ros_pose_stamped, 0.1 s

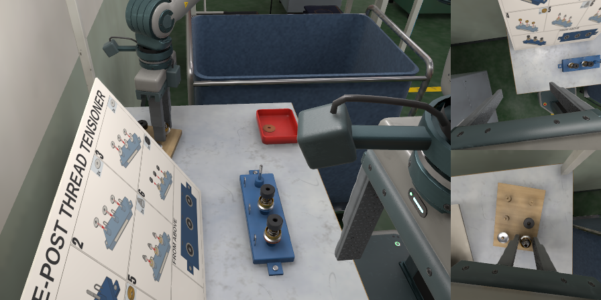R 713 -148 30, 0 0 -100, -27 -96 0, 37. L 505 403 245, 0 0 -100, 0 -100 0, 128. Base. Camera 656 531 555, -9 -75 -66, -99 10 2
right_pose: {position: {x: 0.7130, y: -0.1479, z: 0.0305}, orientation: {x: -0.991, y: 0.134, z: 0.000, w: 0.001}}
right_gripper: {position: 0.0368}
left_pose: {position: {x: 0.5050, y: 0.4035, z: 0.2453}, orientation: {x: 1.000, y: 0.000, z: -0.001, w: 0.001}}
left_gripper: {position: 0.1280}
base: {forward: 0.0000, left: 0.0000, turn_left: 0.000}

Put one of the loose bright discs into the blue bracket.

right_pose: {position: {x: 0.7134, y: -0.1480, z: 0.0285}, orientation: {x: -0.991, y: 0.134, z: 0.000, w: 0.002}}
left_pose: {position: {x: 0.5048, y: 0.4034, z: 0.2454}, orientation: {x: 1.000, y: 0.000, z: 0.000, w: 0.001}}
base: {forward: 0.0001, left: 0.0001, turn_left: 0.000}
